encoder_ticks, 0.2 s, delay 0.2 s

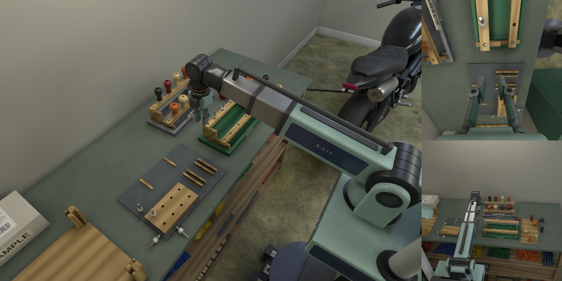R joints -2 100 84 84 0 -100 -88, 669 20 1052, 0 0 -100, -100 -1 0, 24. Torso joints 685. Base. Camera 210 593 1732, 40 -55 -74, -81 -58 -1
2026,3181,84,84,2045,914,1042,24,685,0,0,2048

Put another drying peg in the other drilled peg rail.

1902,3152,81,81,2049,943,1166,24,685,0,0,2048
